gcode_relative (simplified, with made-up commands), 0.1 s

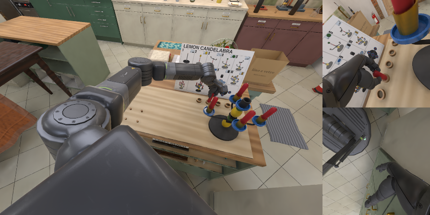R 38 -296 735, -86 -17 -48, 50 -9 -86, 96, tips 15 -12 123, 24 105 124, 6 106 125, -10 40 66, -21 39 60. L 615 173 911, 0 0 -100, -96 26 0, 13, tips 15 -34 124, 24 -62 125, 6 -63 125, -10 -40 63, -21 -39 57. Base. Head 44 53. Camera 45 52 1452, 43 42 -80, 69 -72 0

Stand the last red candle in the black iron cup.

T2 G91 G1 X0.0 Y0.1 Z4.5 A0.0 B0.0 C0.0 S0.0
T2 M100 (little) 0.8 -0.1 -1.7
